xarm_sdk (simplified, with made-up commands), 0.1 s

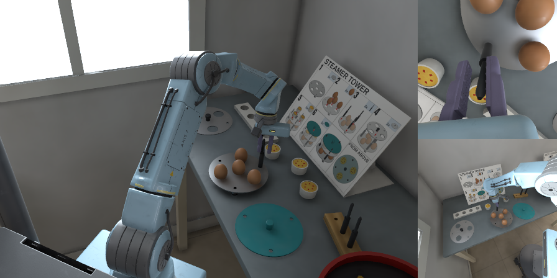R 585 -109 101, -25 -6 -97, -23 97 0, 19. Base. Camera -368 -338 862, 73 31 -60, 41 -91 2
arm.set_servo_cartesian([585.4, -108.8, 100.9, 180.0, -14.9, -166.9])
arm.set_gripper_position(225)
base.move(0.0, 0.0, 0.0)

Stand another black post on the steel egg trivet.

arm.set_servo_cartesian([584.8, -108.0, 110.9, 179.9, -14.9, -166.9])
base.move(-0.1, -0.1, 0.0)
